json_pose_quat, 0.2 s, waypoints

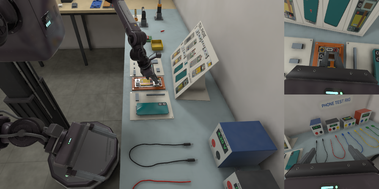R 322 -385 222, 88 -15 -46, -20 -98 -7, 110. L 535 139 32, 50 0 -86, 0 -100 0, 18. Base. Camera 412 -585 681, 4 69 -73, 100 -5 0
{"right": {"position": [0.322, -0.385, 0.222], "rotation": [0.021, 0.847, -0.105, 0.521], "gripper": 0.110}, "left": {"position": [0.535, 0.139, 0.032], "rotation": [0.000, 0.965, -0.001, 0.261], "gripper": 0.018}, "base": [0.000, 0.000, 0.000]}

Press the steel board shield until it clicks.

{"left": {"position": [0.532, 0.125, 0.042], "gripper": 0.058}}
